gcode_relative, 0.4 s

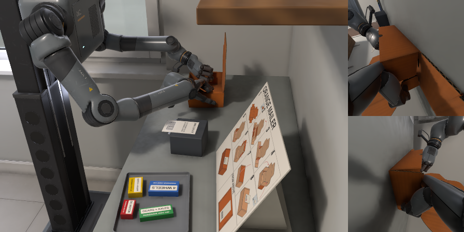R 537 155 29, 76 12 -64, -12 99 4, 9, tips 15 35 123, 25 62 124, 6 60 124, -14 43 56. L 525 361 43, 89 21 -40, -22 98 3, 0, tips 16 -37 107, 24 -52 109, 6 -45 63, -14 -42 56. Base. Camera 674 -1239 778, -18 84 -50, 98 18 -5

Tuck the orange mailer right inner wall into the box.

T1 G91 G1 X0.2 Y1.5 Z21.7 A1.1 B-0.1 C1.4 S0.0
T1 M100 (thumb) 3.5 20.2 -12.3
T1 M100 (index) -1.0 -12.1 -4.6
T1 M100 (middle) 0.0 -10.7 -6.7
T1 M100 (ring) 0.0 -0.5 -0.5
M100 (base) 0.0 0.0 0.1
